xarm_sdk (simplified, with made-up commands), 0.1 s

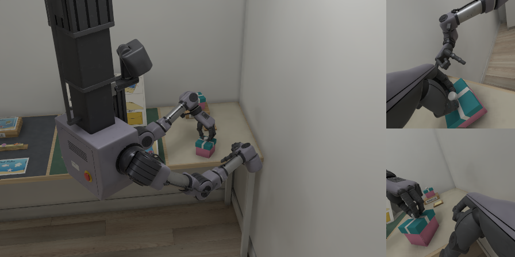R 676 -69 858, -19 84 -50, 94 30 14, 80, tips 10 -19 120, 22 42 63, 5 111 125, -11 38 58, -27 36 54. L 652 56 890, 2 -4 -100, -29 95 -5, 14, tips 16 -30 124, 22 -61 125, 5 -58 125, -12 -43 55, -28 -40 51. Base. Camera -729 -1246 2187, 59 59 -55, 71 -70 0
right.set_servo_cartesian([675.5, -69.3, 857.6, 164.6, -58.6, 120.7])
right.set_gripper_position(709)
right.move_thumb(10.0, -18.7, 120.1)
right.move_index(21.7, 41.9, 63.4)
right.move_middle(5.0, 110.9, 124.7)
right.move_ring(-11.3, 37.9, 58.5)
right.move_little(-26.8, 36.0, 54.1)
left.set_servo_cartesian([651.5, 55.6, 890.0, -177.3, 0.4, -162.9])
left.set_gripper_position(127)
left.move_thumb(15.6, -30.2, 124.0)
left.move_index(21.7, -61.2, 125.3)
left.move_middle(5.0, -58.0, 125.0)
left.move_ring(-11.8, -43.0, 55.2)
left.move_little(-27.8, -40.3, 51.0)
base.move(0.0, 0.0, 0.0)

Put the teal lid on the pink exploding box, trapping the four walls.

right.set_servo_cartesian([677.8, -94.0, 877.7, 164.6, -58.7, 120.8])
right.set_gripper_position(681)
right.move_thumb(10.0, -15.7, 121.1)
right.move_index(21.6, 42.1, 63.4)
right.move_middle(5.0, 111.1, 124.6)
right.move_ring(-10.8, 37.5, 58.9)
right.move_little(-26.8, 35.9, 54.5)
left.set_servo_cartesian([651.5, 57.0, 884.0, -177.3, 0.5, -162.8])
left.set_gripper_position(0)
left.move_thumb(16.9, -43.2, 120.1)
left.move_index(20.6, -53.5, 122.5)
left.move_middle(5.0, -51.3, 122.1)
left.move_ring(-11.7, -43.1, 55.1)
left.move_little(-27.5, -39.9, 51.0)
